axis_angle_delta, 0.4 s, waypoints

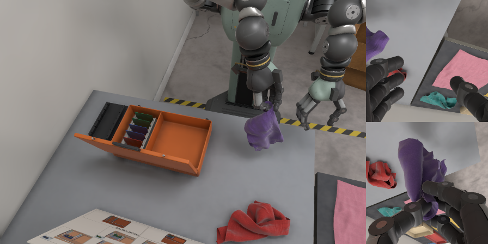R 558 85 294, 14 35 -93, -92 39 0, 0, tips 0 -3 143, 23 4 144, 0 13 147, -23 1 144. L 524 245 219, 38 9 -92, -24 97 0, 59, tips 0 39 145, 23 -38 147, 0 -38 147, -23 -38 147. Base. Camera 1040 26 896, -51 -23 -83, -29 95 -9

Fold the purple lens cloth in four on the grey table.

right position: 0.9 0.3 0.3; rotation: -0.14 0.05 -0.99 9.5; thumb: 0.0 0.7 -0.4; index: 0.0 0.0 0.0; middle: 0.0 -1.0 -0.3; ring: 0.0 0.0 -0.1
left position: -0.6 0.0 0.1; rotation: -0.03 -0.52 -0.86 11.6; gripper: 6.0; thumb: 0.0 0.1 0.0; index: 0.0 -0.1 0.0; middle: 0.0 -0.1 0.0; ring: 0.0 -0.1 0.0
base: 0.0 0.0 0.0
